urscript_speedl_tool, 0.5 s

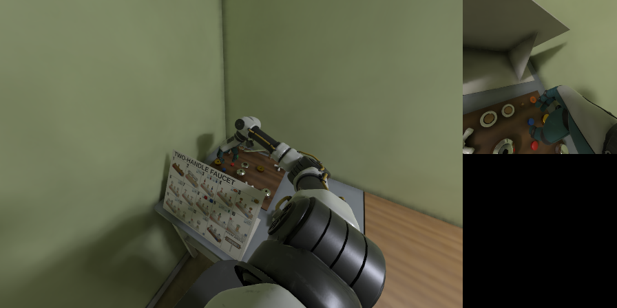R -17 562 571, 0 100 0, -100 0 -7, 38, tips 15 20 125, 24 74 126, 7 73 126, -10 40 66, -21 39 60. Base. Head -48 42. Camera 689, 0 67 74, 100 0 0

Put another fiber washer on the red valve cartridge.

speedl(in_tool([-0.001, 0.002, 0.001, 0.00, 0.00, 0.00]), a=5)
rq_move(154)
set_thumb([0.000, 0.000, 0.000])
set_index([0.000, 0.000, 0.000])
set_middle([0.000, 0.000, 0.000])
set_ring([0.000, 0.000, 0.000])
set_little([0.000, 0.000, 0.000])
set_base([0.024, -0.047, 0.310])
set_head([0.00, 0.00])
